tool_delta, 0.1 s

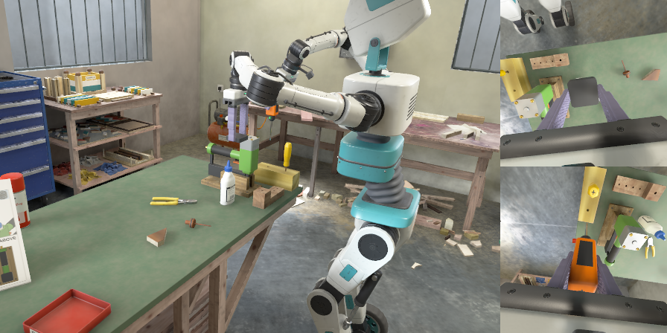R 103 338 1662, -37 91 20, -49 0 -87, 42. L -25 391 1368, 0 100 0, -51 0 -86, 59. Base. Camera 1429, 2 35 94, 100 -5 0

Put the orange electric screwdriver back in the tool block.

R519500538501500502490 L488454502500500500490 B500500500
